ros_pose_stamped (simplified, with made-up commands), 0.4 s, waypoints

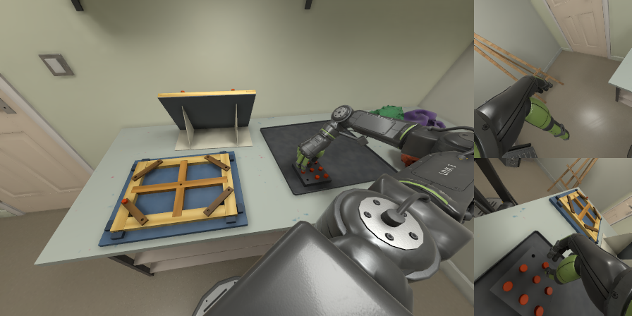R 248 -546 65, 0 0 -100, 26 96 0, 20, tips 15 29 125, 24 64 125, 7 64 126, -10 40 66, -22 39 60. L 297 448 422, 0 0 -100, -82 -57 0, 96, tips 15 12 123, 21 -106 124, 4 -106 125, -13 -107 122, -28 -104 102. Base. Head -38 45. Camera 83 -51 550, 55 -44 -71, -62 -78 0
right_pose: {position: {x: 0.2476, y: -0.5459, z: 0.0645}, orientation: {x: -0.134, y: -0.991, z: 0.001, w: 0.001}}
right_gripper: {position: 0.0196}
right_thumb: {thumb_x: 0.0148, thumb_y: 0.0294, thumb_z: 0.1246}
right_index: {index_x: 0.0240, index_y: 0.0638, index_z: 0.1252}
right_middle: {middle_x: 0.0066, middle_y: 0.0642, middle_z: 0.1255}
right_ring: {ring_x: -0.0098, ring_y: 0.0403, ring_z: 0.0661}
right_little: {little_x: -0.0216, little_y: 0.0392, little_z: 0.0599}
left_pose: {position: {x: 0.2965, y: 0.4478, z: 0.4220}, orientation: {x: 0.887, y: -0.461, z: 0.002, w: 0.001}}
left_gripper: {position: 0.0960}
left_thumb: {thumb_x: 0.0150, thumb_y: 0.0120, thumb_z: 0.1231}
left_index: {index_x: 0.0211, index_y: -0.1057, index_z: 0.1242}
left_middle: {middle_x: 0.0040, middle_y: -0.1062, middle_z: 0.1253}
left_ring: {ring_x: -0.0125, ring_y: -0.1069, ring_z: 0.1215}
left_little: {little_x: -0.0281, little_y: -0.1044, little_z: 0.1022}
base: {forward: 0.0000, left: 0.0000, turn_left: 0.000}
head: {pan: -0.670, tilt: 0.786}

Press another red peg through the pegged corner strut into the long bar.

right_pose: {position: {x: 0.2479, y: -0.5458, z: 0.0518}, orientation: {x: -0.134, y: -0.991, z: 0.002, w: 0.001}}
right_gripper: {position: 0.0195}
right_thumb: {thumb_x: 0.0150, thumb_y: 0.0296, thumb_z: 0.1246}
right_index: {index_x: 0.0240, index_y: 0.0639, index_z: 0.1252}
right_ring: {ring_x: -0.0098, ring_y: 0.0403, ring_z: 0.0662}
right_little: {little_x: -0.0216, little_y: 0.0387, little_z: 0.0594}
left_pose: {position: {x: 0.2966, y: 0.4478, z: 0.4220}, orientation: {x: 0.887, y: -0.461, z: 0.002, w: 0.001}}
base: {forward: -0.0001, left: -0.0001, turn_left: 0.000}
